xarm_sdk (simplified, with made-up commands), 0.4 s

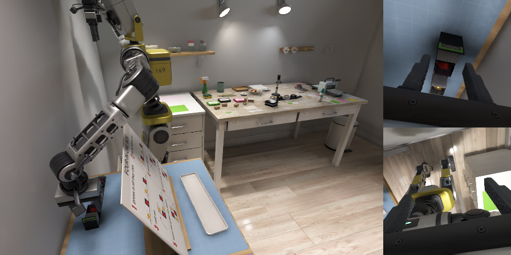R 228 -170 1310, 0 0 -100, 0 -100 0, 110. L 263 580 849, -1 -23 -97, 100 -2 0, 52. Base. Camera 80 1128 1372, -25 -86 -44, -96 28 -1
right.set_servo_cartesian([227.9, -170.4, 1309.8, -180.0, 0.0, -0.1])
right.set_gripper_position(850)
left.set_servo_cartesian([263.2, 579.7, 848.9, -179.9, 13.6, 88.7])
left.set_gripper_position(401)
base.move(0.0, 0.0, 0.0)

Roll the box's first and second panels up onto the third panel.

right.set_servo_cartesian([228.0, -170.4, 1309.7, -180.0, 0.0, -0.1])
left.set_servo_cartesian([262.7, 563.6, 811.5, -180.0, 24.7, 88.7])
left.set_gripper_position(404)
base.move(-0.2, 0.0, 0.0)
